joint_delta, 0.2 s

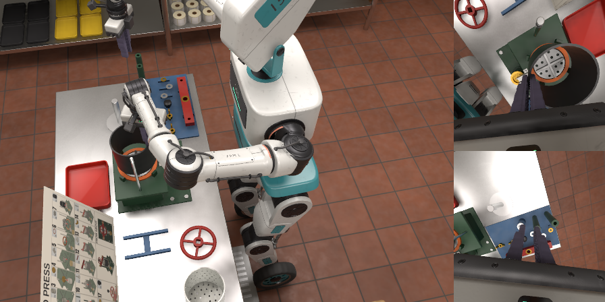R joints 114 67 -102 90 100 -100 52, 461 -420 254, 0 0 -100, -48 -88 0, 19. L joints 105 10 -96 89 106 -87 -33, 426 -14 209, -2 1 -100, 93 -36 -3, 5. Torso joints 388. Base. Camera 388 879 1409, -13 -56 -82, -98 22 1

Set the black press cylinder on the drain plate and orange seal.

R501502500503500500501500 L499507499519484513513496 B500500500
